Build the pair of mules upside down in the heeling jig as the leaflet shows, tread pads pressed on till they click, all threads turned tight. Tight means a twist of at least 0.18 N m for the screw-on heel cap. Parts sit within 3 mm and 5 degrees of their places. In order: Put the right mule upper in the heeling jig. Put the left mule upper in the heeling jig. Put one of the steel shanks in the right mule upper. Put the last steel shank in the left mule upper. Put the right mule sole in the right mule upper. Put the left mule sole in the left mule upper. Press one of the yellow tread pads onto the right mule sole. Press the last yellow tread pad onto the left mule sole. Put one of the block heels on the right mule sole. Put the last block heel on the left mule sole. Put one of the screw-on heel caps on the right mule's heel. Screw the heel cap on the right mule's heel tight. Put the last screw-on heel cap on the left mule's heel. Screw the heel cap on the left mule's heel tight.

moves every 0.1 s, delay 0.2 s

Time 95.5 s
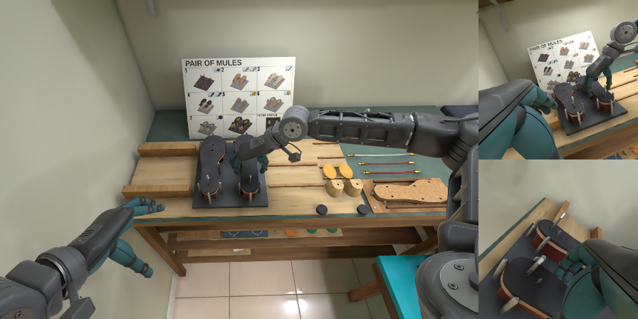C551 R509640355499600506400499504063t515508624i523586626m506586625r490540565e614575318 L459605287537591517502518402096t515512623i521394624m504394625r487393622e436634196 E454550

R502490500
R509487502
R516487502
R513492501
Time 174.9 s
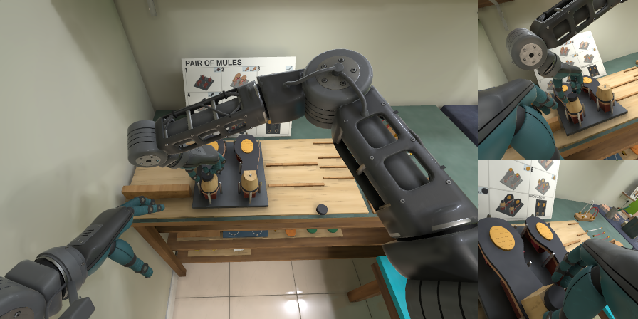C551 R476626341502600502582497558043t515518624i524576626m507576625r490540566e540552329 L459605287537591517502518402096t515512623i521394624m504394625r487393622e436634196 E454550

R500499499500444500500
R500500498500443501500e556509506
R501500499500443501500
R502500499500444501500
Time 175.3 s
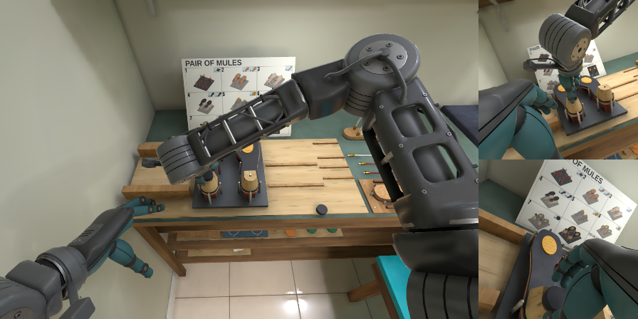C551 R476625341500600503515497599043t515518624i524576626m507576625r490540566e557548331 L459605287537591517502518402096t515512623i521394624m504394625r487393622e436634196 E454550

R502500500500448500500
R502500501500452501500
R501499501499457501500e531510494
R501500502499463501500
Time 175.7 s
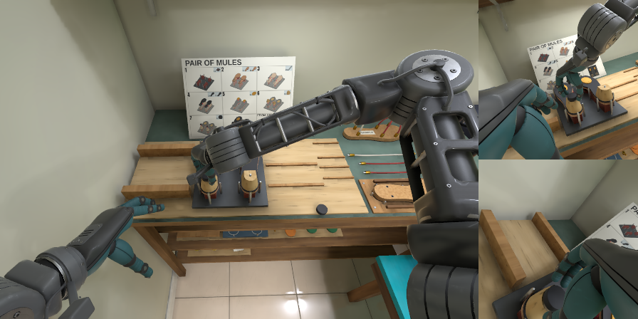C551 R477625340498600502439497579043t515518624i524576626m507576625r490540566e581555332 L459605287537591517502518402096t515512623i521394624m504394625r487393622e436634196 E454550

R500500502500467500500
R501500502500468500500
R501499501499467500500
R501500501499467500500
